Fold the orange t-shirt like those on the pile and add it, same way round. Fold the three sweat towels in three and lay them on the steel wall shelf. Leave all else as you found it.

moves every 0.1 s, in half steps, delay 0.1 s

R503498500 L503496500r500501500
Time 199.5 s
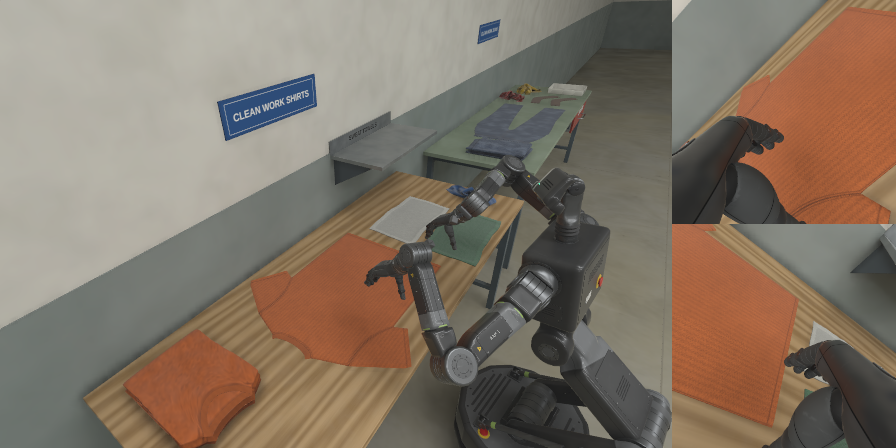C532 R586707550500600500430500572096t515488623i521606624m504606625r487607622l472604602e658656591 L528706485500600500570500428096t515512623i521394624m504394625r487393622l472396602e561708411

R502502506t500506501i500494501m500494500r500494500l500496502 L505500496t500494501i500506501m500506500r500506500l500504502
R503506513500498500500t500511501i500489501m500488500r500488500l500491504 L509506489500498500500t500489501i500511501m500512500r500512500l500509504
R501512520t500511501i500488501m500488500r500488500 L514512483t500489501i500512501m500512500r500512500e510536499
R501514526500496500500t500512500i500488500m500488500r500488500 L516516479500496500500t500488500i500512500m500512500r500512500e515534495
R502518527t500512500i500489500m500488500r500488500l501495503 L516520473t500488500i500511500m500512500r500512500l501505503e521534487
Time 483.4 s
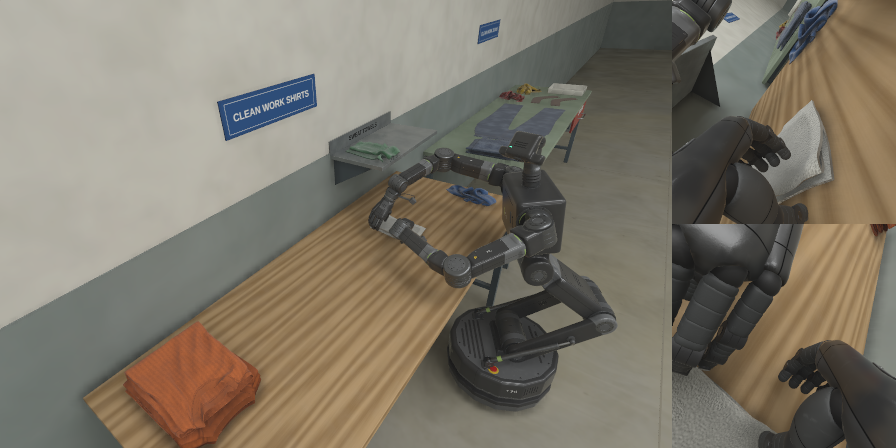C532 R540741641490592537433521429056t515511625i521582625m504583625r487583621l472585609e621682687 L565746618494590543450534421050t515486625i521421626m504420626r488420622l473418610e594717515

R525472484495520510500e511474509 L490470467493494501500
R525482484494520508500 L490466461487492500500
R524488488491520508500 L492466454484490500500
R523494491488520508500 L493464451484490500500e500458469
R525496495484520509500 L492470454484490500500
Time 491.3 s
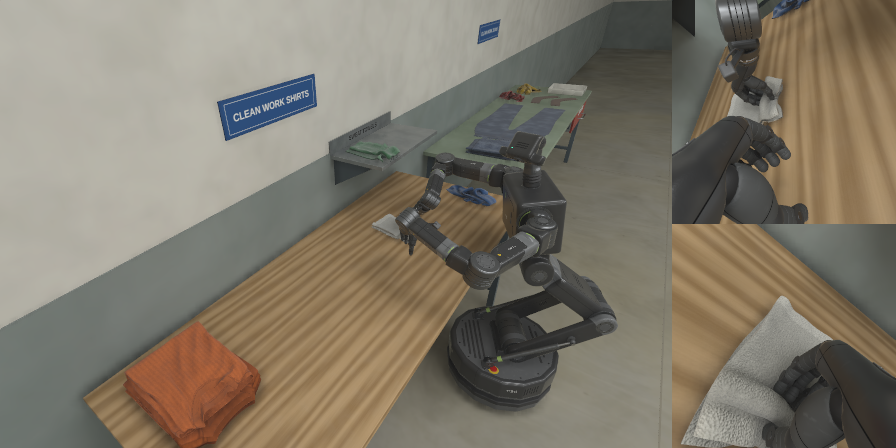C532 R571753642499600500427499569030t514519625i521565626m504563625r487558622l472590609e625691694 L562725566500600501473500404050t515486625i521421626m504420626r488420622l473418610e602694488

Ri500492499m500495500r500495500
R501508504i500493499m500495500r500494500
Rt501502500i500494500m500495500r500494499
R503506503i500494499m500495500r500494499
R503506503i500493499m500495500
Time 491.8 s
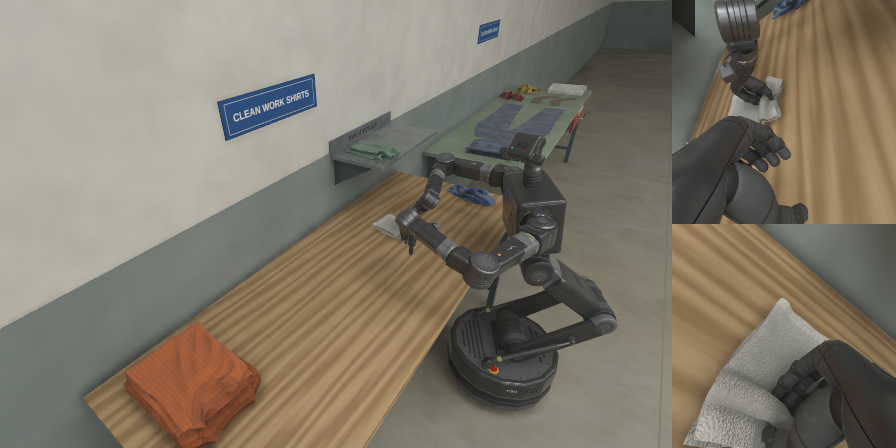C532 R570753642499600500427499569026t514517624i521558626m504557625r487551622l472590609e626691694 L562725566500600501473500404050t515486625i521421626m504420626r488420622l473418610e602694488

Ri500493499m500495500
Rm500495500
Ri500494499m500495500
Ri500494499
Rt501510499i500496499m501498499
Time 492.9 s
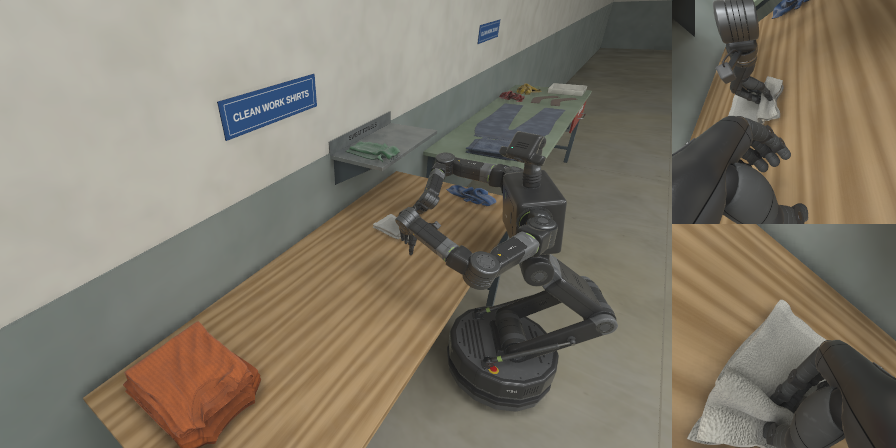C532 R570753643499600500427500569013t515521625i521549625m504550625r487547621l472590609e626691694 L562725566500600501473500404050t515486625i521421626m504420626r488420622l473418610e602694488

Rt501515497m500495498
Ri499493497m500495498
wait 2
R498492504503500500500e497490497
R495476507504500502500e499480498
R491456511505500506500
R490440513508500509500
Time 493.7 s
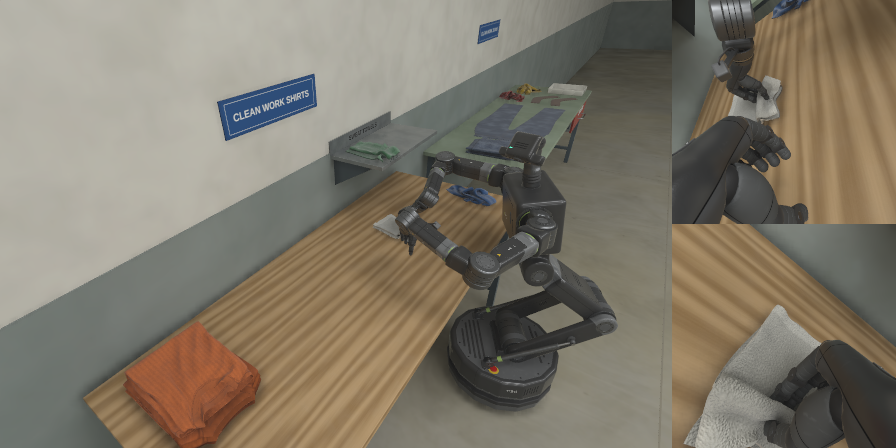C532 R569750643499600502427498568011t515523624i521549625m504549626r487547621l472590609e625689694 L562725566500600501473500404050t515486625i521421626m504420626r488420622l473418610e602694488

R490416516510500512500
R492402515513500515500e507448499
R499394517516500518500e510444499
R509396516518500518500e514446504
R515398521518500518500e518448506
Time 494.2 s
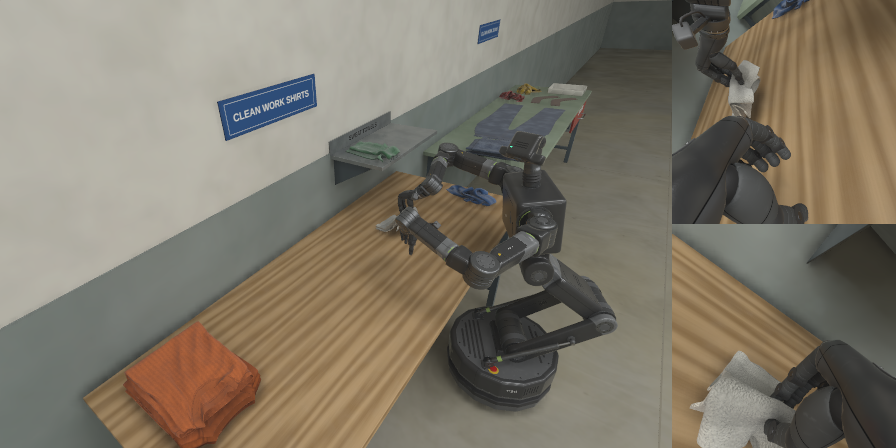C532 R566727648486598513428481567010t515524624i521549625m504549626r487547621l472590609e627679695 L562725566500600501473500404050t515486625i521421626m504420626r488420622l473418610e602694488

R518398524520498520500e529428507 Le500502500
R523402527518498521500e539418506
R526402528517498520500e548416507
R531404527517498520500e554418504
R533406530518498518500e556432507
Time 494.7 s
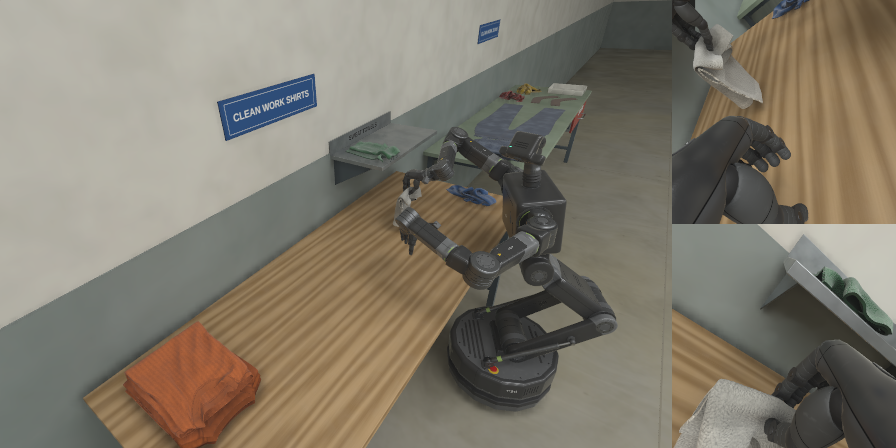C532 R571701655469591528433458561010t515524624i521549625m504549626r487547621l472590609e636660696 L563725566500600501473500404050t515486625i521421626m504420626r488420622l473418610e602694488

R537406529517498520500e562440511
R540410529516498518500e566448512
R544410530516498518500e567460517
R547410531516498518500e565476524
R546412532514498517500e563488528
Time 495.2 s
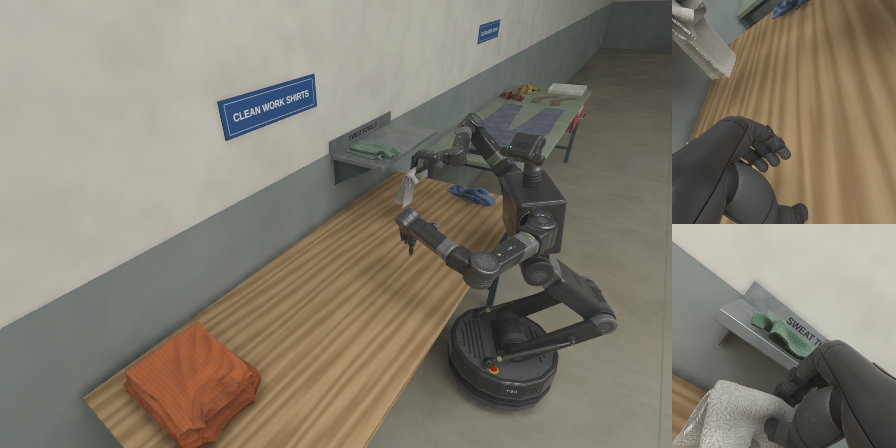C532 R580677663454579540440439552010t515524624i521549625m504549626r487547621l472590609e653645699 L562725566500600501473500404050t515486625i521421626m504420626r488420622l473418610e602694488

R543412535514496517500e557502530
R541410536514496517500
R540408537514498517500
R532408538513498515500
R525410539512498514500e538522526
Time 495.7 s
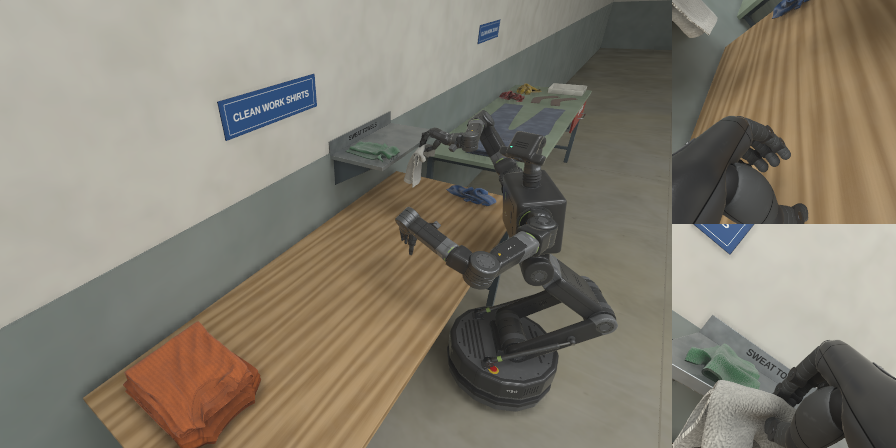C532 R590656671443568547448426543009t515525624i521549625m504549626r487547621l472590609e669645707 L562725566500600501473500404050t515486625i521421626m504420626r488420622l473418610e602694488

R521408543512498514500e523532527
R517408548509498513500e516536525
R516408552509498513500e512534524
R511412553510498512500e508530519
R506416556512498514500e509526516
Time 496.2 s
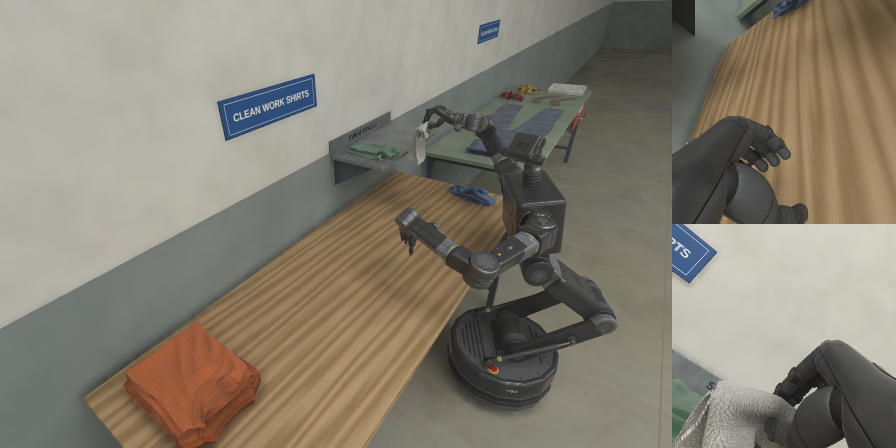C532 R594630684434555551457417534009t515525624i521549625m504549626r487547621l472590609e675652714 L562725567500600500473500404050t515486625i521421626m504420626r488420622l473418610e602694488

R497424561509498513500e503530516
R479440571508498512500
R460456579506498510500
R446470578506498508500
R437478574505498506500
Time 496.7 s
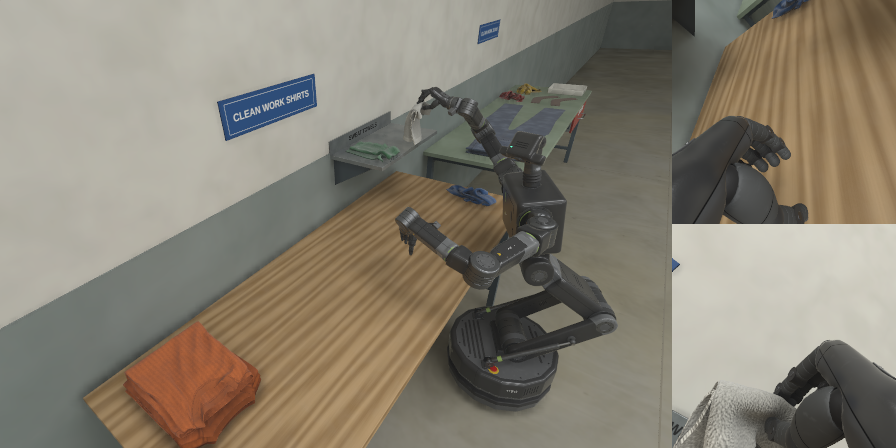C532 R589614703429545554464411527009t515525624i521549625m504549626r487547621l472590609e676659717 L562725567500600500473500404050t515486625i521421626m504420626r488420622l473418610e602694488

R432484571
R428486572502500506500
R428490569502500506500e478502495
R429494568504498505500e475498492
R430496565504498505500e471500491
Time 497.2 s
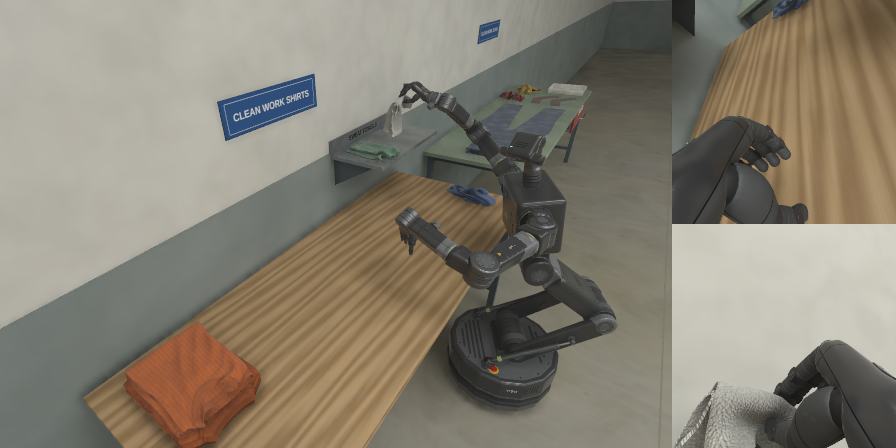C532 R570611722427542554467409525009t515525624i521549625m504549626r487547621l472590609e671662717 L562725567500600500473500404050t515486625i521421626m504420626r488420622l473418610e602694488

R428500564504498505500e463500487
R424504565e456496482
R424508565501498504500
R430508560501498504500
R439510549
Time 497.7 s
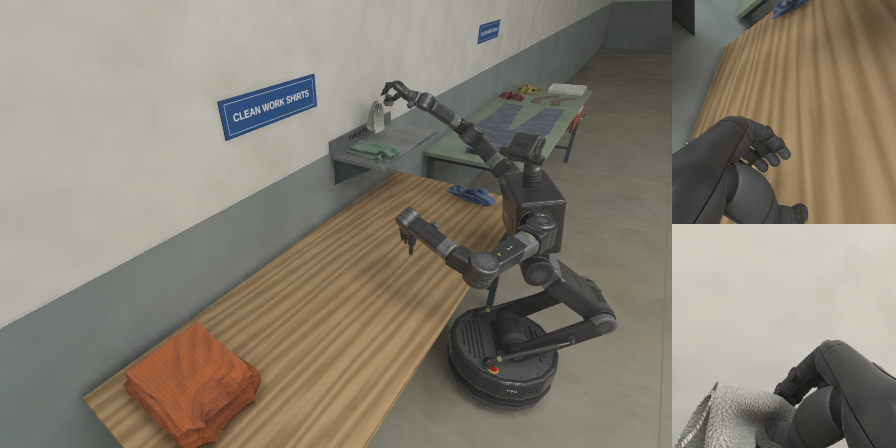C532 R550613740425539554468408523009t515525624i521549625m504549626r487547621l472590609e661661713 L562725567499600500473500404050t515486625i521421626m504420626r488420622l473418610e602694488

R453508537503500503500
R462506527
R474502519
R482502513
hold
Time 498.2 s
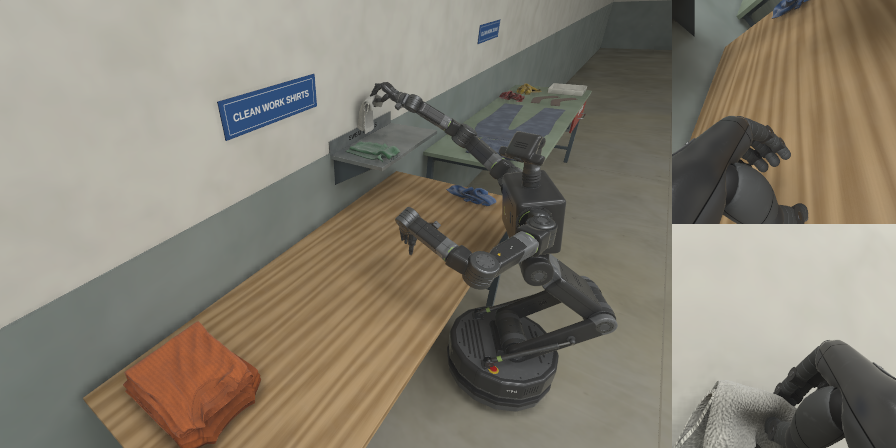C532 R539615750425538554469407522009t515525624i521549625m504549626r487547621l472590609e650660708 L562725567500600500473500404050t515486625i521421626m504420626r488420622l473418610e602694488

hold
R504496499
hold
R502496499
hold
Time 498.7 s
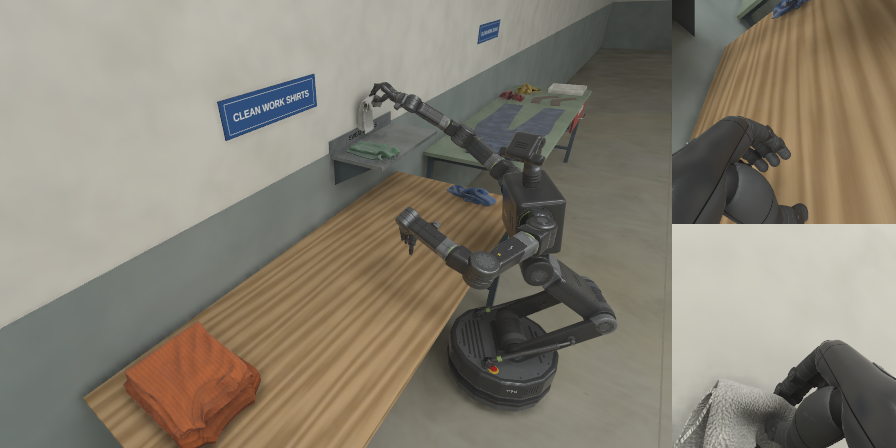C532 R539615750425538554469407522009t515525624i521549625m504549626r487547621l472590609e649660707 L563725567500600500473500404050t515486625i521421626m504420626r488420622l473418610e602694487

hold
hold
hold
hold
hold
hold
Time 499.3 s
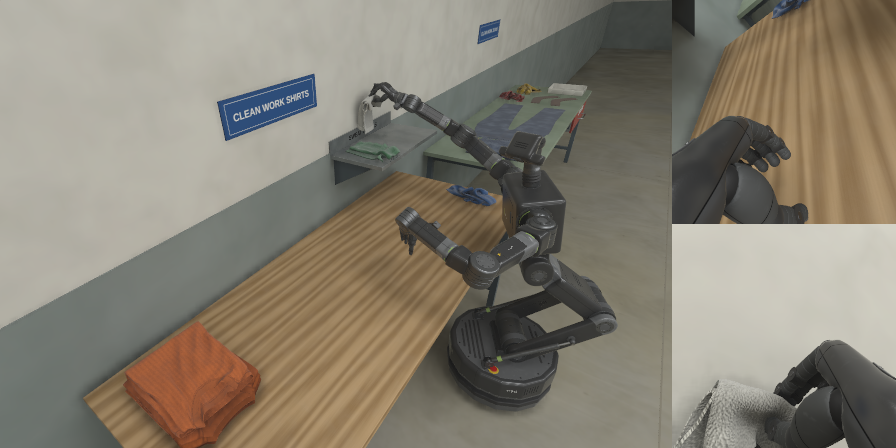C532 R538615750425538554469407522009t515525624i521549625m504549626r487547621l472590609e649660707 L562725567500600500473500404050t515486625i521421626m504420626r488420622l473418610e602694488

hold
R502518496500510500500
R500538494500520500500
R500544494500522500500e497518505
R505534493499518498500
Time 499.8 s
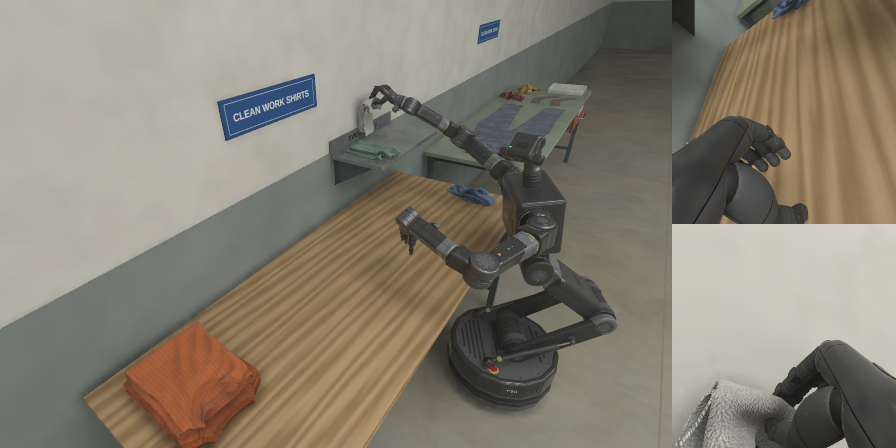C532 R538619750429538559471408524009t515525624i521549625m504549626r487547621l472590609e648662708 L563725567500600500473500404050t515486625i521421626m504420626r488420622l473418610e602694488

R511522491497510497500
R515514487493504495500
R523508483489500491500
R527506479488500486500
R530508477487500485500
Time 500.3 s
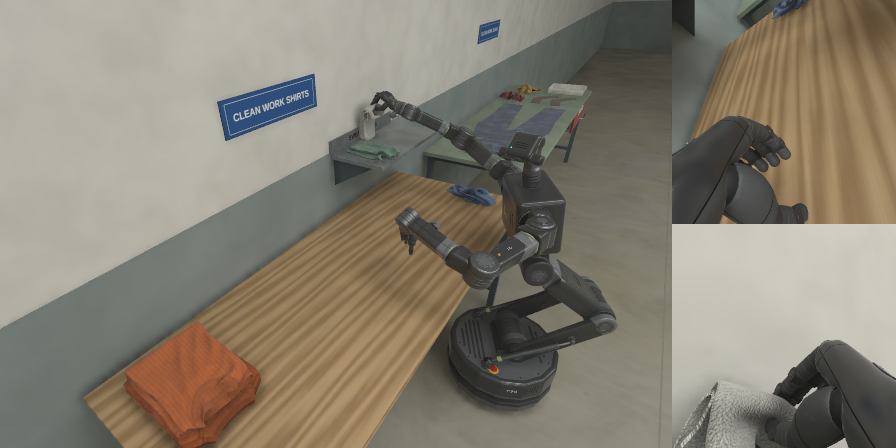C532 R541626748435543563469410531009t514525624i521549625m504549626r487547621l472590609e651664709 L562725567500600500473500404050t515486625i521421626m504420626r488420622l473418610e602694488

R529512478487500485500
R528514481484498485500
R527518479482496482500
R529518478483496480500
R530520480483496480500
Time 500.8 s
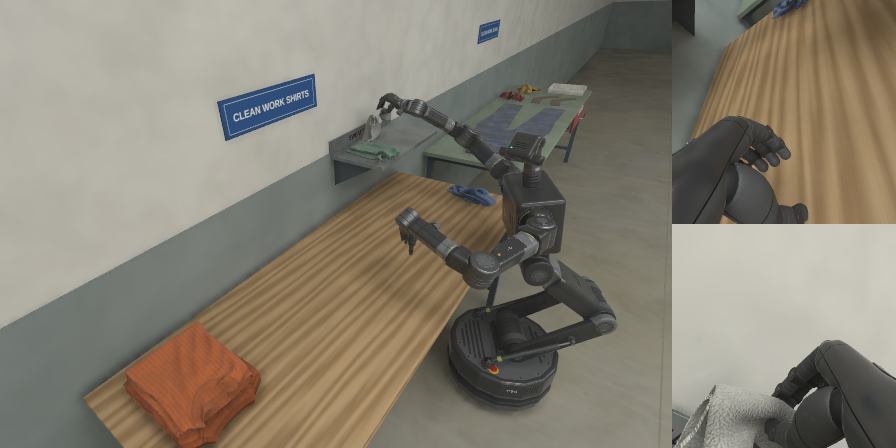C532 R548631743442560555457420542009t514524624i521548625m504549625r487546621l472590609e655662711 L562725567500600500473500404050t515486625i521421626m504420626r488420622l473418610e602694488

R528520481482496479500
R526518481483496480500
R523520481483496480500
R524522482483496480500i499494498e506488498
R523522483483498480500
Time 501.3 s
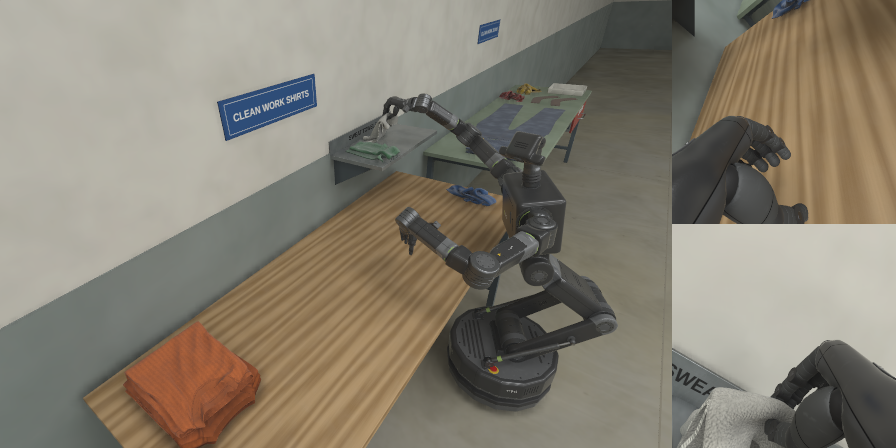C532 R555638737452577543442436551009t514524624i521547625m504548625r487546621l472590609e657661712 L562725567500600500473500404050t515486625i521421626m504420626r488420622l473418610e602694488

R522520486484498482500m500496499
R520522486484498482500t501513498
R520522486484498482500i500494498
R518522484483498480500m501496498
R518522487484498482500t502515497
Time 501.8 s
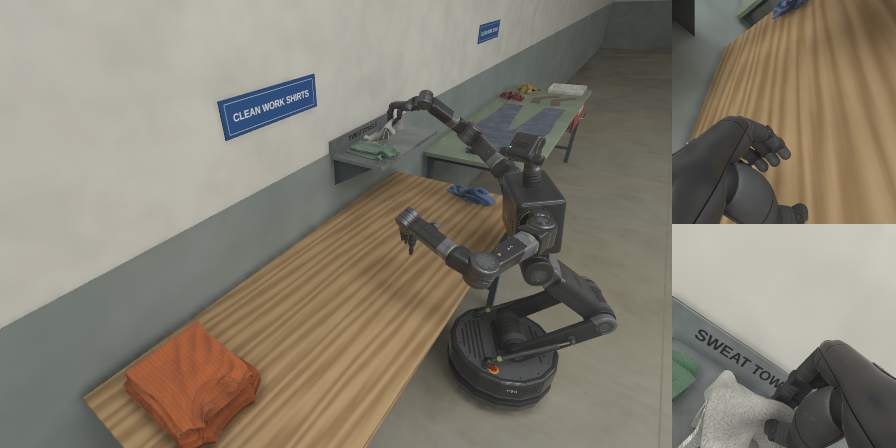C532 R560644734464588531433452557008t514524625i520547624m504547626r487546621l472590609e658659711 L562725567500600500473500404050t515486625i521421626m504420626r488420622l473418610e602694488

R515522490486498483500
R510524494487498485500
R503522497490498488500
R497522503492498491500
R493522504495498491500
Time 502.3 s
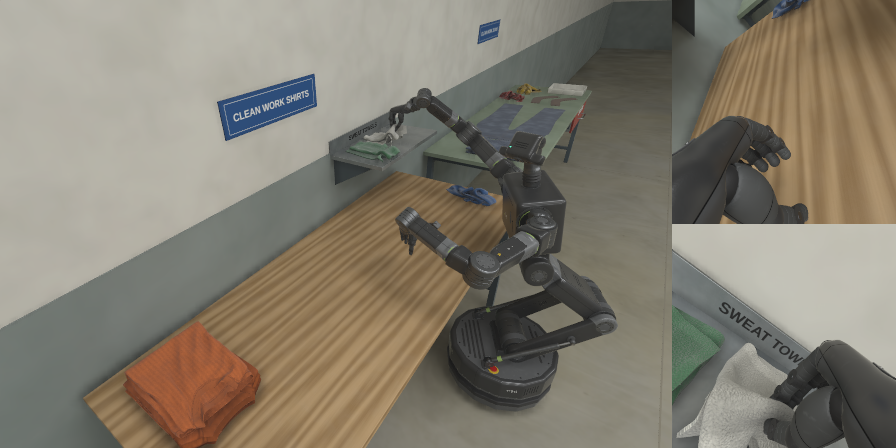C532 R563652731478596518426472561008t515524625i521547624m504547625r487546621l472590609e656659710 L562725567500600500473500404050t515486625i521421626m504420626r488420622l473418610e602694488

R492522506495498491500
R494522505494498492500
R495522504495500494500
R498520501496500495500
R500518500496500495500
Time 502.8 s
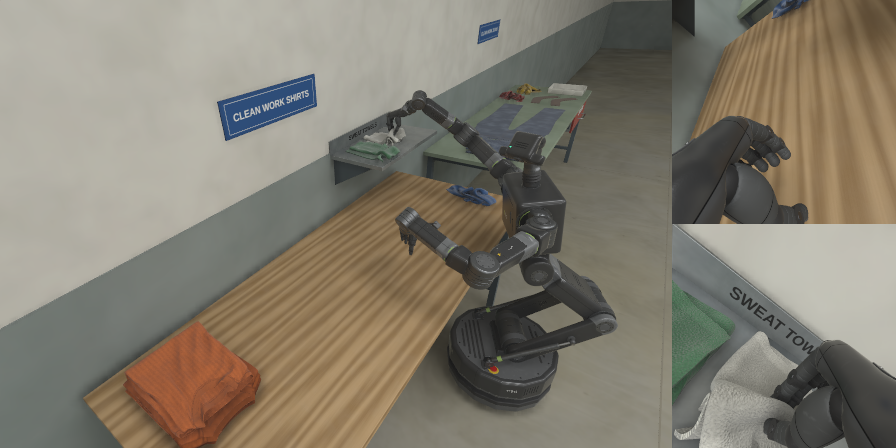C532 R561658733485598512423480561007t515524625i521547624m504547625r487546621l472590609e653660709 L562725567500600500473500404050t515486625i521421626m504420626r488420622l473418610e602694488

R503512497495500494500
R506508495494500492500
R514502488494500492500
R521502485495500491500e507492499
R525500484495500491500
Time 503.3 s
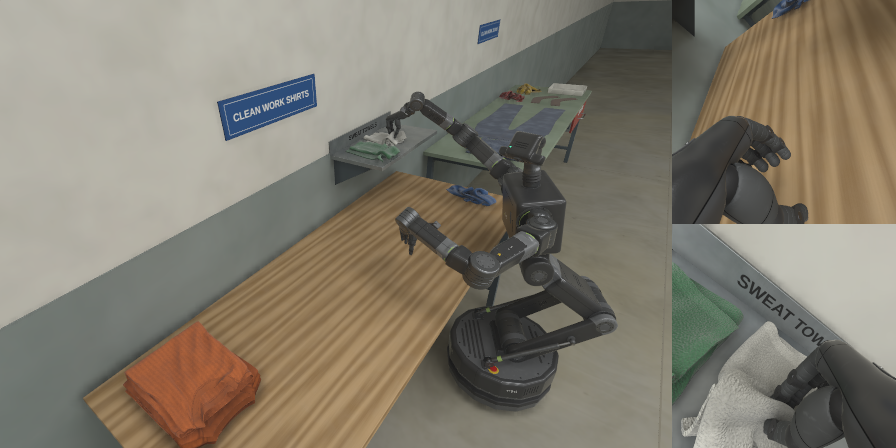C532 R562662732490599507422488562007t515524625i521546624m504547625r487546621l472590609e652660709 L562725567500600500473500404050t515486625i521421626m504420626r488420622l473418610e602694488

R524502485494500492500
R521502485492500491500
R521504485492500491500
R517504486494500492500
R512506490496500495500
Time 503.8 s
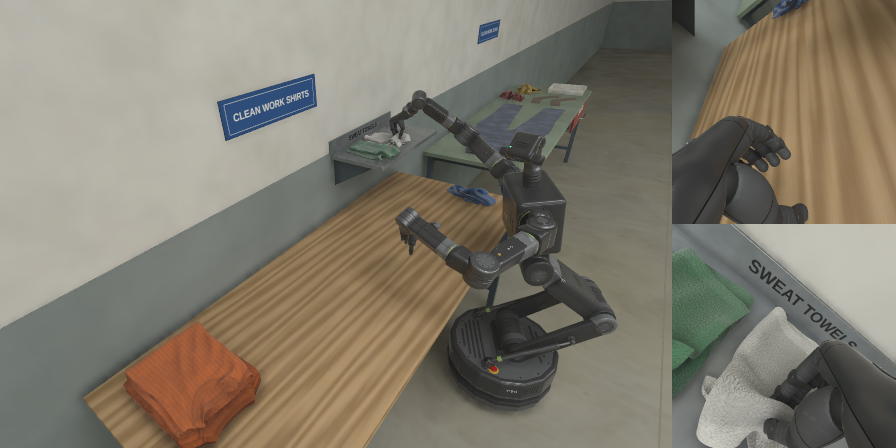C532 R567663728497600502422496562007t515524625i521546624m504547625r487546621l472590609e654659709 L562725567500600500473500404050t515486625i521421626m504420626r488420622l473418610e602694488

R506508495
R502512499
R498514501501500502500
R497516503
R497514503501500502500
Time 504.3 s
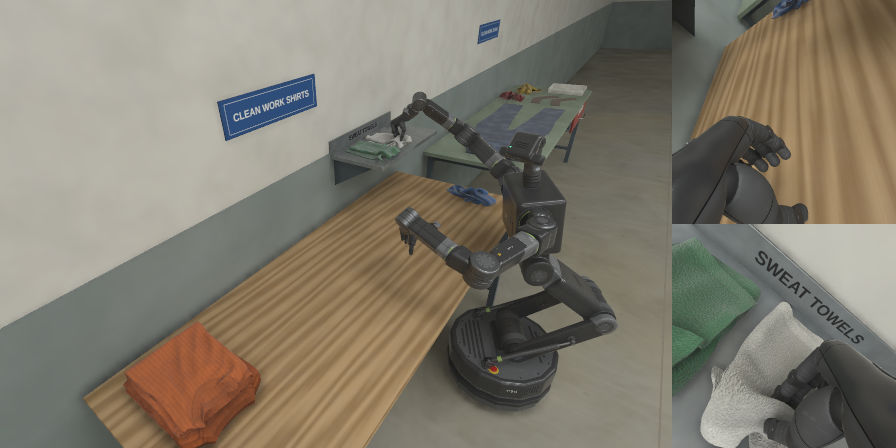C532 R569665727499600500422499562007t515524625i521546624m504547625r487546621l472590609e654661710 L563725567500600500473500404050t515486625i521421626m504420626r488420622l473418610e602694488

hold
hold
hold
R497494503503500503500
R497480505505500506500
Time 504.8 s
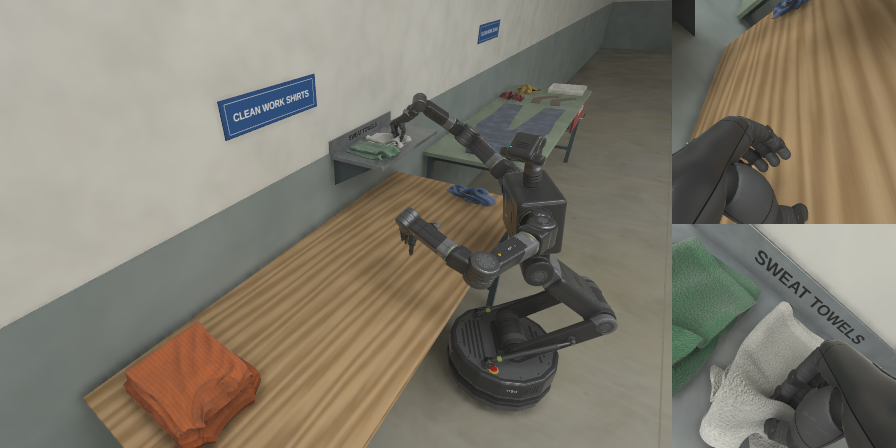C532 R569666727498600501422498562007t515524625i521546624m504547625r487546621l472590609e654661710 L562725566500600500473500404050t515486625i521421626m504420626r488420622l473418610e602694488

R495470507508500509500
R498464507509500511500
R497462505509500511500
R495462504510500512500
R491462505512500514500
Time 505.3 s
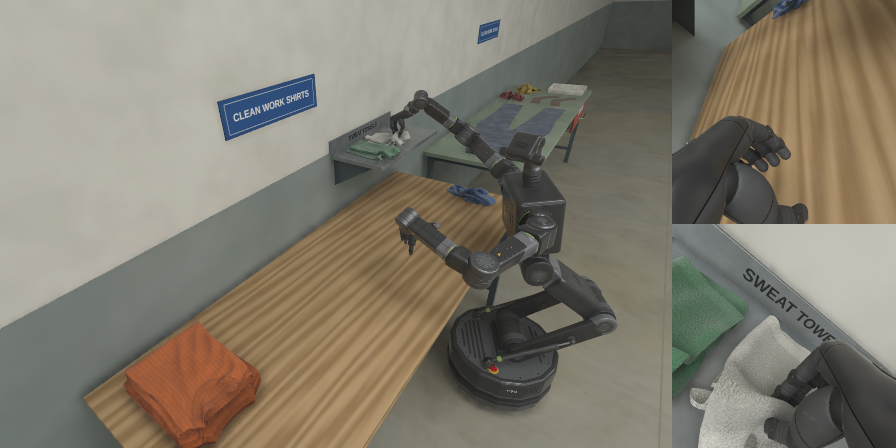C532 R567661729493600506422491562007t515525625i522547625m504547625r487546621l472590609e655659710 L562725567500600500473500404050t515486625i521421626m504420626r488420622l473418610e602694488

R491460508513500518500
R489460509514500520500
R489460509514500520500e510496502
R487462509513500518500e507494499
R485466510514500517500
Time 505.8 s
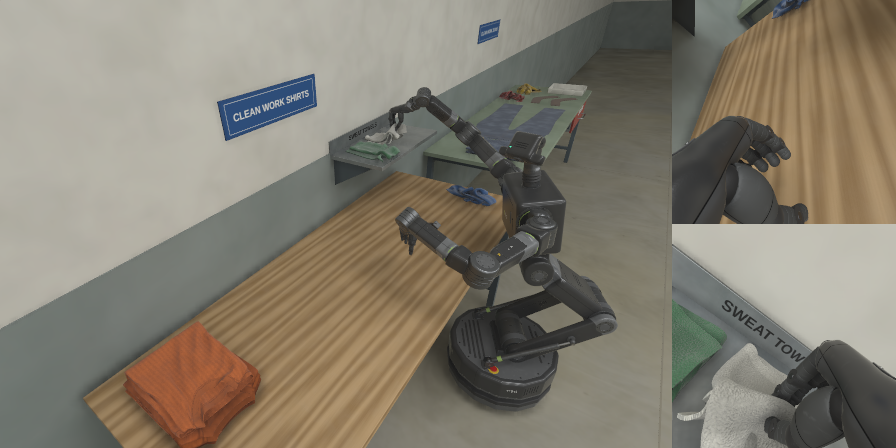C532 R563650732477596518425471559007t515526625i522548625m504548626r487546621l472590609e656658710 L562725567500600500473500404050t515486625i521421626m504420626r488420622l473418610e602694488

R483476511510500512500t501513497
R483484511506500508500
R482494513
R482502513500500500500
R485508510497500497500
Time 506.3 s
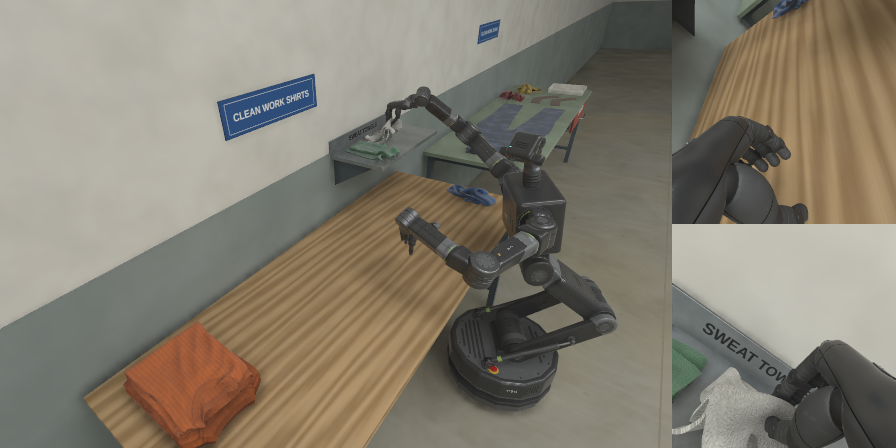C532 R558645736469592525428460557007t515526625i522548625m504548626r487546621l472590609e655657709 L562725567500600500473500404050t515486625i521421626m504420626r488420622l473418610e602694488

R490512506495500494500
R494518505494500492500
R497526503491500489500
R498532504490502488500
R498532501491500487500
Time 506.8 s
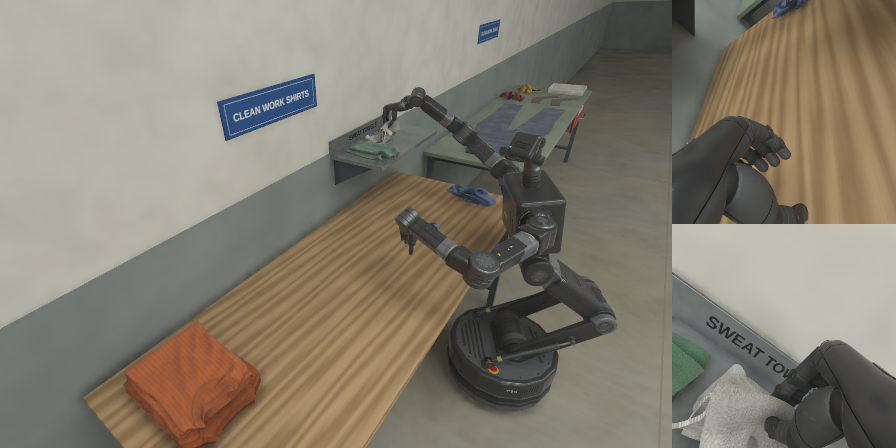C532 R555650738475595520426468559007t515526625i522548625m504548626r487546621l472590609e650657706 L562725567500600500473500404050t515486625i521421626m504420626r488420622l473418610e602694488

R499530498492500488500
R502528499492500491500
R502526499492500491500
R503522500494500492500
R503522497494500492500
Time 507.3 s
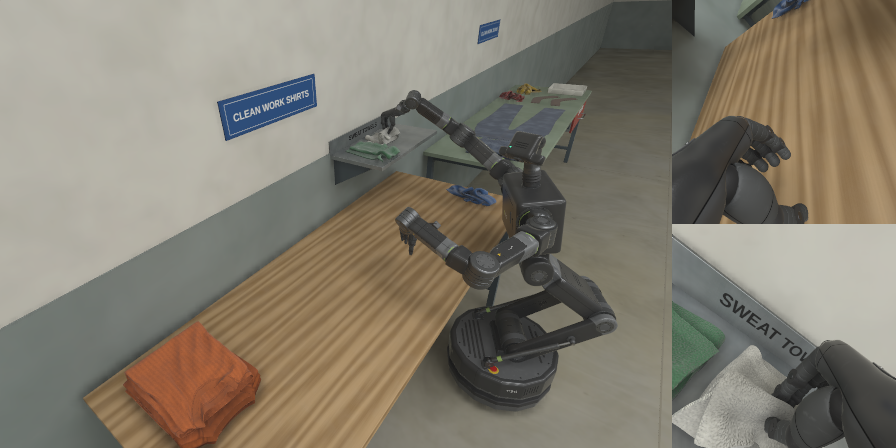C532 R555658738484598512423480561007t515526625i522548625m504548626r487546621l472590609e647658704 L562725567500600500473500404050t515486625i521421626m504420626r488420622l473418610e602694488

R503520497495500494500
R503514497498500494500
hold
hold
hold
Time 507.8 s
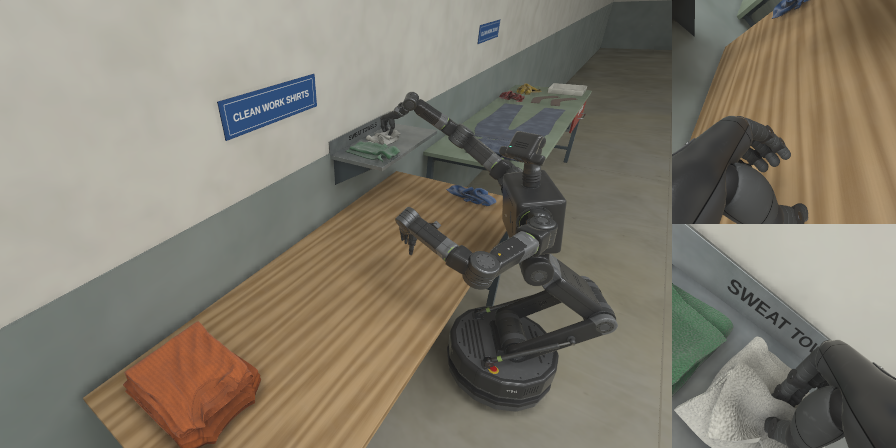C532 R555662738489599509422486561007t515526625i522548625m504548626r487546621l472590609e645659703 L562725566500600500473500404050t515486625i521421626m504420626r488420622l473418610e602694488

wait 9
R507502496
R510502494499500498500
R513502491
R517502489499500498500
R518502487497500497500
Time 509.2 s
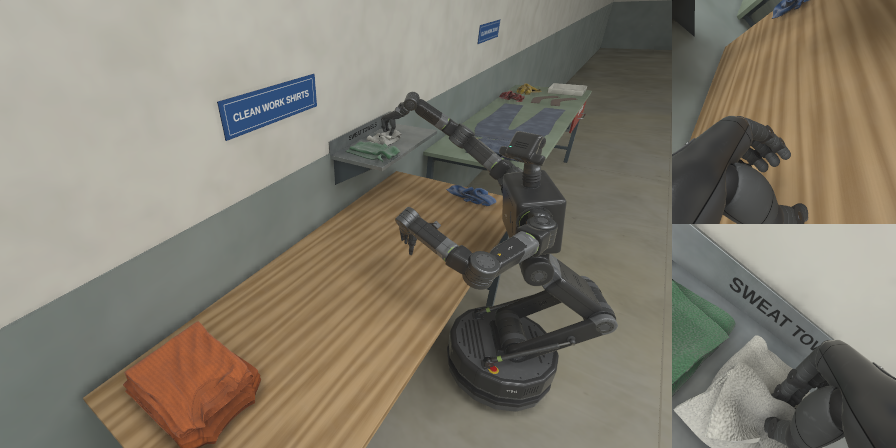C532 R556662737490599508422487561007t515526625i522548625m504548626r487546621l472590609e646659704 L562725567500600500473500404050t515486625i521421626m504420626r488420622l473418610e602694488

R521504487e518496511
R522506486497500497500e519498513
R524508485497500497500e516506515
R524508485496500495500
R522512486
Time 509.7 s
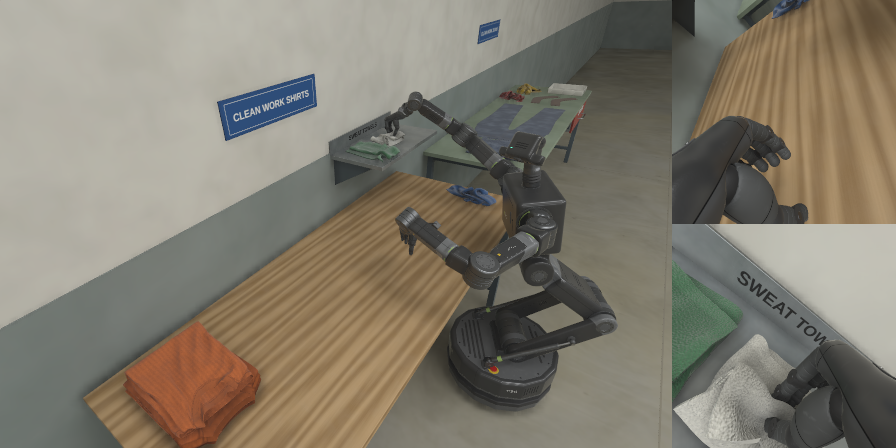C532 R561663733492599506422490562007t515526625i522548625m504548626r487546621l472590609e650659707 L563725566500600501473500404050t515486625i521421626m504420626r488420622l473418610e602694488

R524512485496500495500
R524514485
R521514485499500496500
R521516487499502496500
R519516489498502494500
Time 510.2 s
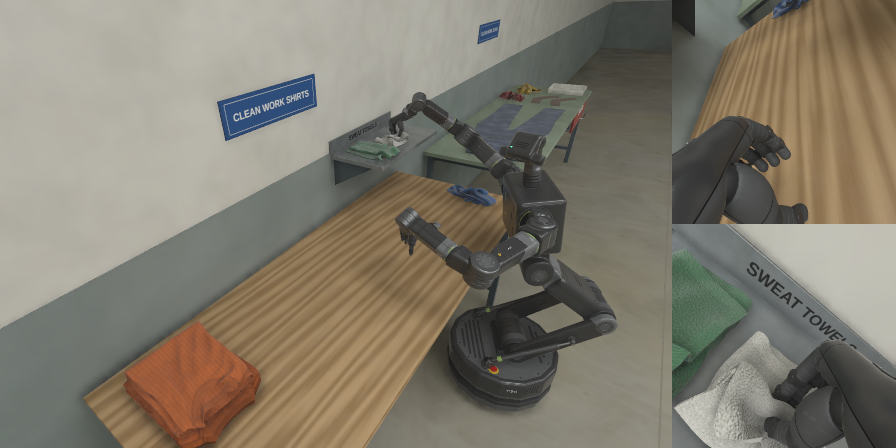C532 R566664729494600504422493562007t515526625i522548625m504548626r487546621l472590609e654661710 L563725566500600501473500404050t515486625i521421626m504420626r488420622l473418610e602694488

R518516490
R515518493497500497500
R513518494
hold
hold
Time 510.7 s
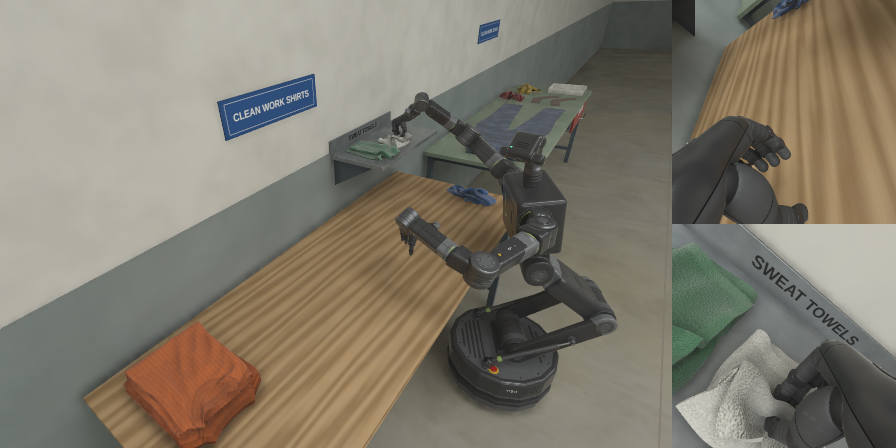C532 R570665726496600502422495562006t515526624i522548625m504548626r487546621l472590609e656662712 L563725566500600501473500404050t515486625i521421626m504420626r488420622l473418610e602694488

hold
hold
R504510502503500500500
R505500503504500502500
R507492505504500505500
R508486503505500506500
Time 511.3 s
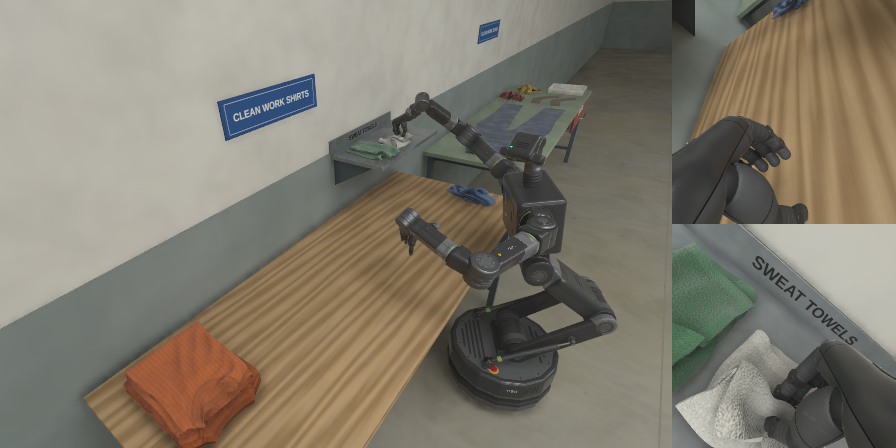C532 R570664726496600503422495562007t515526625i522548625m504548626r487546621l472590609e656662712 L562725566500600501473500404050t515486625i521421626m504420626r488420622l473418610e602694488

R510478505508500509500
R508472503508500509500
R507468502509500511500
R506468498509500511500
R509464495510500515500e517490504
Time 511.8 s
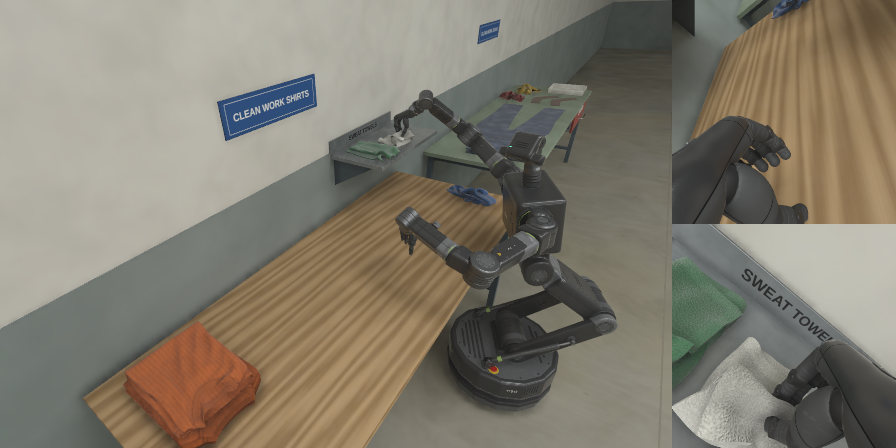C532 R571658727489599509422486561007t515526625i522548625m504548626r487546621l472590609e659661713 L563725567500600500473500404050t515486625i521421626m504420626r488420622l473418610e602694488

R510462494511500517500
R515460490513500518500
R517460486514500517500
R520464483513500518500
R523470483511500517500
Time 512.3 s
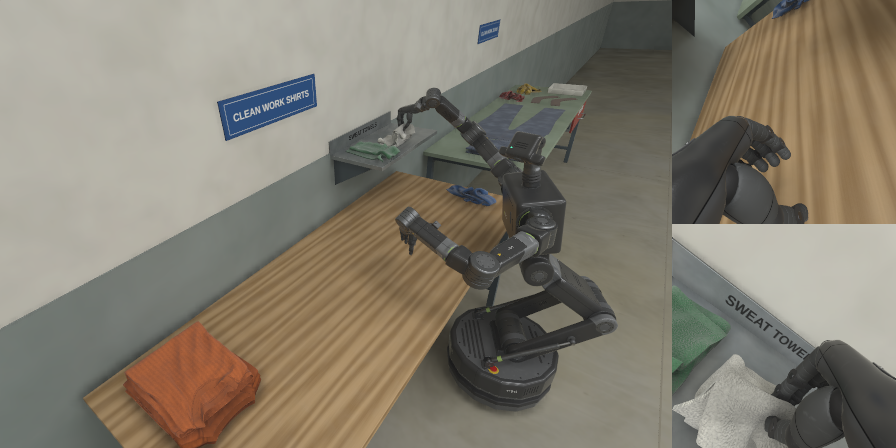C532 R573649726476595519425469559007t515526625i522548625m504549626r487546621l472590609e664660714 L563725567499600500473500404050t515486625i521421626m504420626r488420622l473418610e602694488

R528480481508500509500
R535488473504500505500
R548496464500500500500
R557502456497500497500
R553508460495500494500
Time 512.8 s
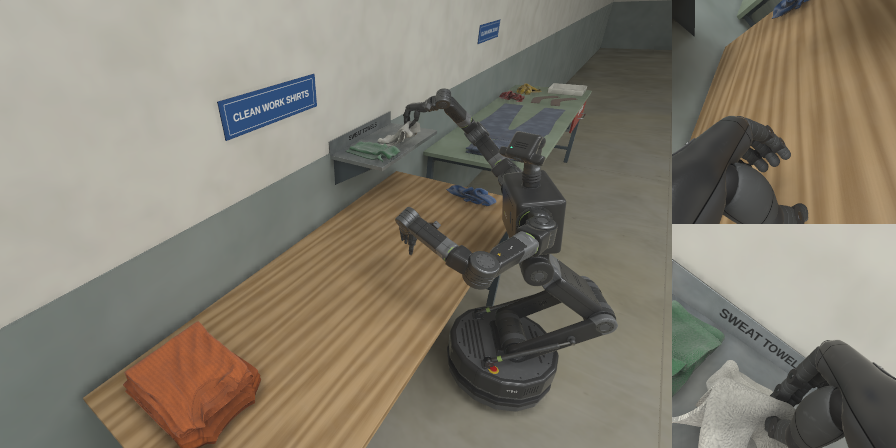C532 R581645720468592525428460557007t515527624i522548625m504549626r487546621l472590609e669662717 L562725567500600500473500404050t515486625i521421626m504420626r488420622l473418610e602694488

R539514469492500491500
R529522478492500488500
R523530483491500487500e511502504
R520536486490500488500
R517536489490500488500
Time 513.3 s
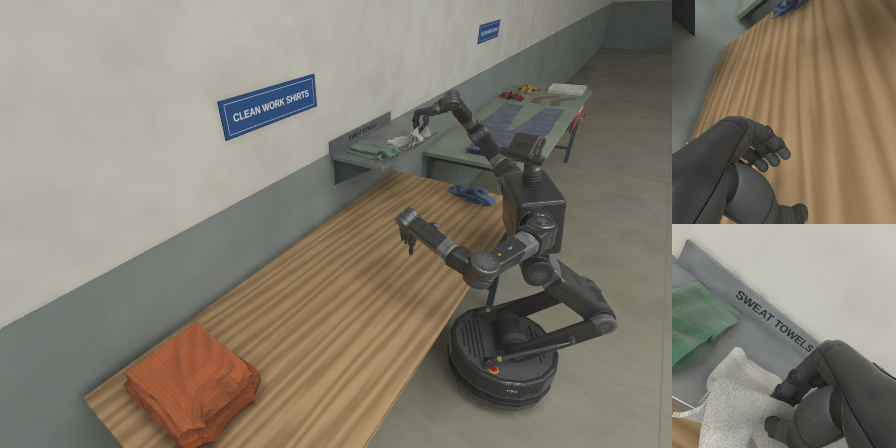C532 R591650712476595519426469559007t515526625i522548625m504549626r487546621l472590609e673663718 L562725567500600500473500404050t515486625i521421626m504420626r488420622l473418610e602694488

R513534491491500487500
R511530491492500488500
R509528492492500491500
R508528494494500492500
R506524495494500492500
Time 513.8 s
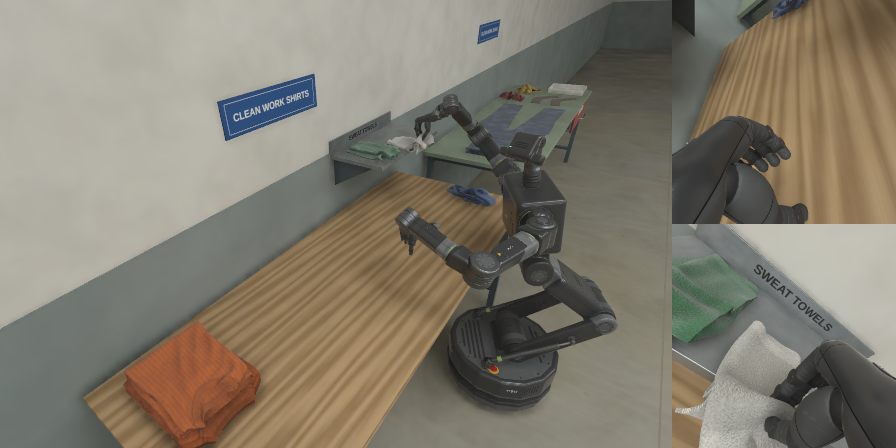C532 R594660710485598512423481561007t515526625i522548625m504548626r487546621l472590609e674666719 L562725567500600500473500404050t515486625i521421626m504420626r488420622l473418610e602694488

R505522496494500492500
R505520496495500494500
R503518497496500495500
R503510497
hold
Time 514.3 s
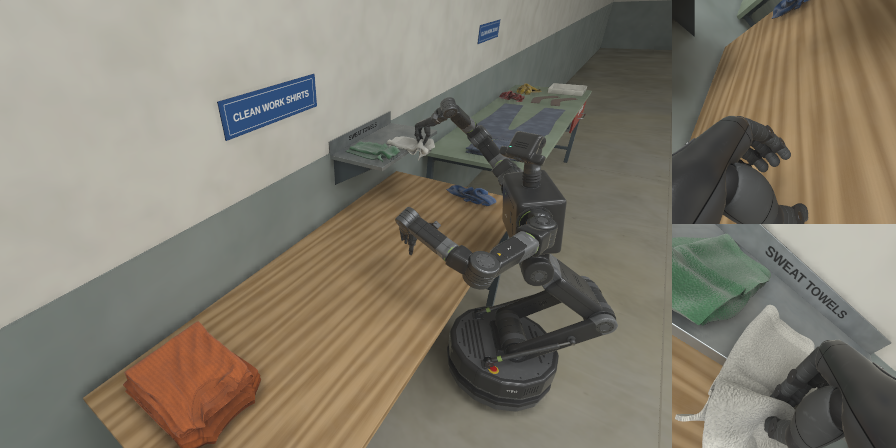C532 R595665709491599507422488562007t515526625i522548625m504548626r487546621l472590609e674668720 L562725567500600500473500404050t515486625i521421626m504420626r488420622l473418610e602694488

hold
hold
hold
hold
R502496496
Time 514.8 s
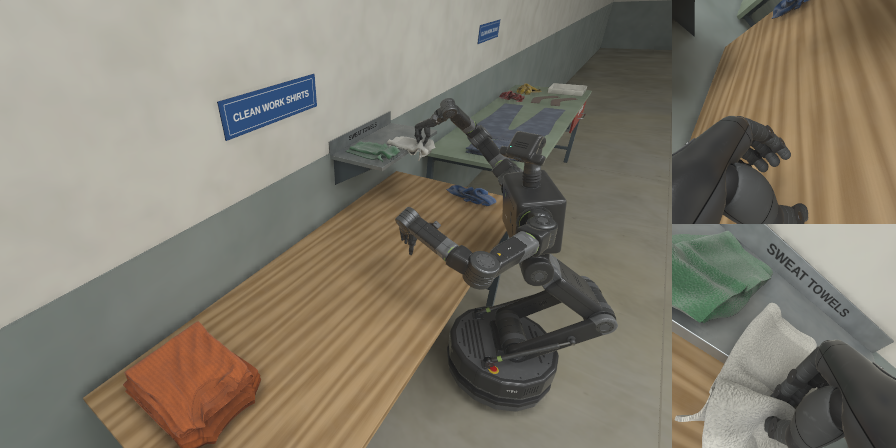C532 R595667709491599507422489562007t515526625i522548625m504548626r487546621l472590609e675668720 L562725567500600500473500404050t515486625i521421626m504420626r488420622l473418610e602694488

hold
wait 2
Rr500502500
hold
Rr500503500
Rr500504502
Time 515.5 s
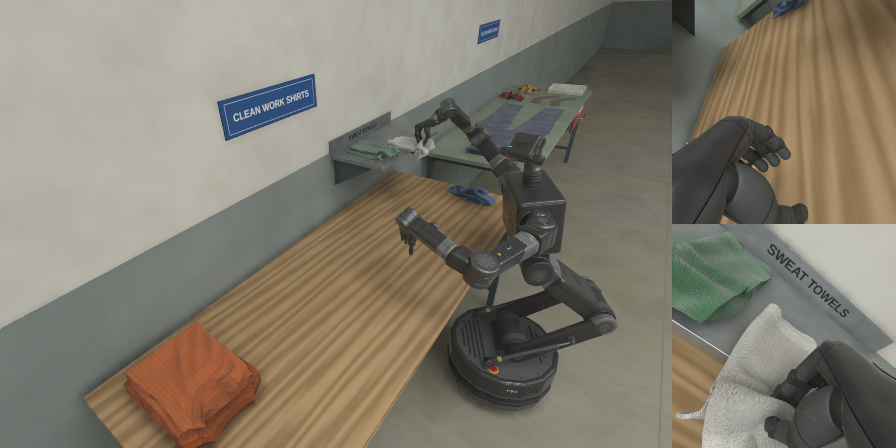C532 R595666709491599507422489562007t515526625i522548625m504548626r487547621l472591609e674668720 L562725567500600500473500404050t515486625i521421626m504420626r488420622l473418610e602694488

Rr500505502
Rr500505502
hold
Rr500504501
Rr500504501
